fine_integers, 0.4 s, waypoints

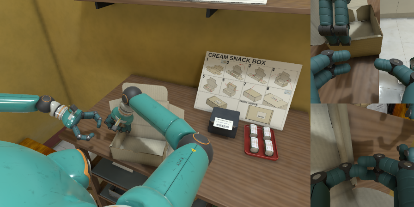R 480 112 76, 3 48 -88, -17 87 47, 0, tips 0 -2 122, 12 2 125, -12 2 125. L 427 163 96, 16 -88 -46, -98 -9 -16, 36, tips 0 27 130, 12 -26 131, -12 -26 131. Base. Camera -14 -330 676, 72 36 -59, 42 -91 -4
47965,11220,7576,-2387,29640,7573,0,0,-156,12173,1152,159,12513,-1152,170,12504,42668,16287,9579,16022,-16047,11356,3565,0,2699,12950,1151,-2564,13071,-1152,-2588,13096,0,0,0

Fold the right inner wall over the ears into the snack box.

47921,11253,6926,-2391,29684,7609,0,0,33,11943,1152,-67,12462,-1151,-57,12457,43657,15675,8859,16558,-14284,11394,3569,0,2693,12952,1152,-2622,13062,-1151,-2662,13084,-1,-10,-6
